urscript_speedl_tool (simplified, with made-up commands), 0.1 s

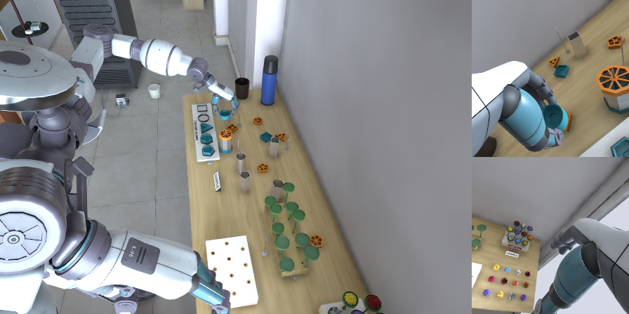R -93 485 177, 0 100 0, 99 0 -12, 119, tips 21 -14 152, 30 130 154, 6 130 155. L -50 963 1228, 1 100 1, -100 1 3, 45, tips 22 -24 153, 34 -90 155, 8 -90 154. Base. Camera 1931, 0 72 69, 100 0 0

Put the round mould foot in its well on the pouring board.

right: speedl(in_tool([0.000, 0.000, 0.000, 0.00, 0.00, 0.00]), a=5)
right: rq_move(0)
right: set_thumb([0.000, 0.000, 0.000])
right: set_index([0.000, 0.000, 0.000])
right: set_middle([0.000, 0.000, 0.000])
left: speedl(in_tool([-0.134, 0.192, 0.026, 0.00, 0.00, 0.00]), a=5)
left: rq_move(189)
left: set_thumb([0.000, 0.000, 0.000])
left: set_index([0.000, 0.000, 0.000])
left: set_middle([0.000, 0.000, 0.000])
set_base([0.000, 0.000, 0.00])
